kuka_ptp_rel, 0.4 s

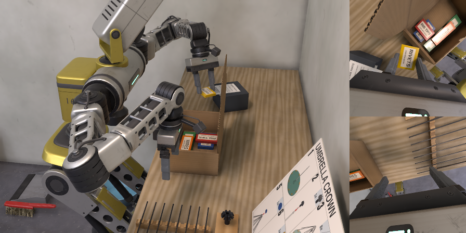R joints 94 74 -72 137 -73 104 -115, 285 -260 142, 0 0 -100, 0 -100 0, 110. L joints 87 78 -66 140 102 -84 11, 314 211 146, 21 -27 -94, -80 -60 0, 44. Torso joints 230. Base. Camera 507 -1248 858, -18 85 -49, 98 20 -1

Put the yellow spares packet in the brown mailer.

R: PTP_REL {A1 -0.08, A2 0.06, A3 -0.05, A4 0.04, A5 -0.11, A6 -0.09, A7 -0.04}
L: PTP_REL {A1 4.76, A2 -11.38, A3 -4.09, A4 3.38, A5 -7.30, A6 -3.09, A7 30.07}
L: GRIP(34.0)
